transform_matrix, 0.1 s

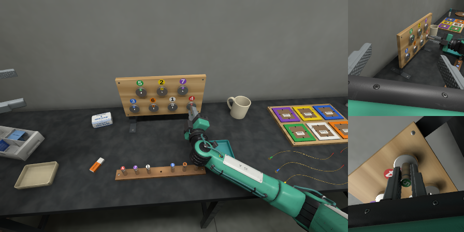R 636 -102 128, 100 3 0, -1 45 -89, 15. L 492 394 375, 58 -80 -17, -81 -55 -19, 110. Camera 134 -2 630, 69 -3 -73, -4 -100 0
right matrix: 0.025 -0.014 1.000 0.636 -0.890 0.455 0.028 -0.102 -0.455 -0.891 -0.001 0.128; gripper: 0.015
left matrix: -0.063 -0.814 0.577 0.492 -0.246 -0.548 -0.800 0.394 0.967 -0.192 -0.166 0.375; gripper: 0.110

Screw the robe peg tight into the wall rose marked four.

right matrix: 0.025 -0.014 1.000 0.636 -0.963 0.267 0.028 -0.102 -0.267 -0.964 -0.007 0.127; gripper: 0.026
left matrix: -0.064 -0.814 0.577 0.492 -0.247 -0.548 -0.800 0.394 0.967 -0.194 -0.166 0.375
